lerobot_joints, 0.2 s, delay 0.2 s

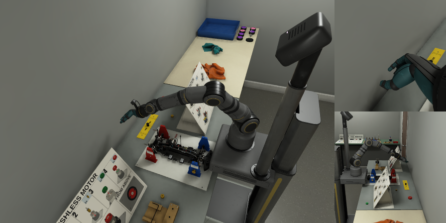R joints -37 35 -28 90 38 6 76, 669 170 238, 62 67 -41, 51 -74 -43, 20, tips 13 16 105, 13 62 105, 6 36 62. Torso joints 583. Base. Camera 74 822 1066, 32 -66 -68, -92 -39 -6
{"j1.pos": -37.4, "j2.pos": 35.0, "j3.pos": -28.4, "j4.pos": 90.3, "j5.pos": 38.2, "j6.pos": 5.8, "j7.pos": 75.8, "grip.pos": 25, "thumb_x.pos": 13.0, "thumb_y.pos": 16.3, "thumb_z.pos": 104.6, "index_x.pos": 12.7, "index_y.pos": 62.1, "index_z.pos": 105.4, "middle_x.pos": 5.6, "middle_y.pos": 36.1, "middle_z.pos": 62.4, "t1.pos": 583.3, "forward.pos": 0.0, "left.pos": 0.0, "turn_left.pos": 0.0}

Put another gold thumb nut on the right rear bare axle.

{"j1.pos": -35.9, "j2.pos": 37.8, "j3.pos": -29.5, "j4.pos": 94.0, "j5.pos": 52.1, "j6.pos": -19.7, "j7.pos": 77.5, "grip.pos": 25, "thumb_x.pos": 12.8, "thumb_y.pos": 15.9, "thumb_z.pos": 104.7, "index_x.pos": 12.6, "index_y.pos": 62.2, "index_z.pos": 105.4, "middle_x.pos": 5.5, "middle_y.pos": 35.8, "middle_z.pos": 63.2, "t1.pos": 583.3, "forward.pos": -0.2, "left.pos": -0.1, "turn_left.pos": 0.0}
